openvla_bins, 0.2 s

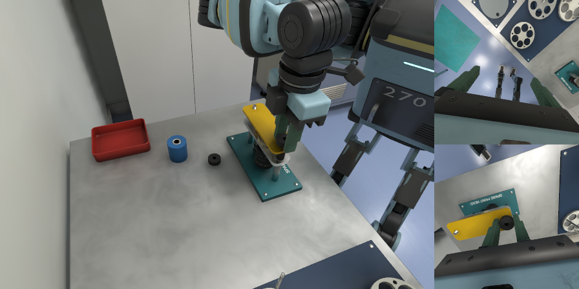R 126 -10 516, 0 71 71, 31 67 -67, 29. L 365 83 308, -1 71 71, -78 -45 44, 110. Base. Camera 491, 1 -71 -71

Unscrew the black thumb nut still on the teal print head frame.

128 128 128 129 62 65 0 128 128 128 128 128 128 255 128 128 128
